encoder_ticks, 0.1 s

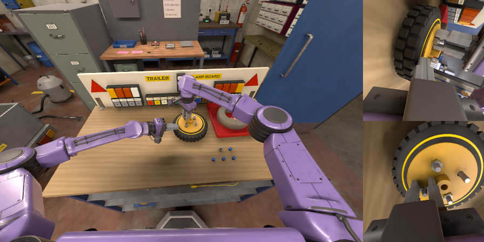R joints 95 9 83 58 -49 -106 136, 604 -37 73, 0 0 -100, -81 -58 0, 21. L joints 79 52 82 108 -50 -13 42, 540 23 67, 37 -85 -36, 15 -33 93, 0. Torso joints 735. Base. Head -1 48. Camera 126 -2 569, 67 -1 -74, -1 -100 0
3129,2153,2992,2703,1490,841,3593,21,2950,2645,2976,3276,1477,1898,2531,0,735,0,0,2048,2039,2595

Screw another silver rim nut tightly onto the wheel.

3126,2149,2993,2696,1489,846,3589,31,2953,2638,2968,3267,1474,1896,2535,0,734,0,0,2048,2039,2595
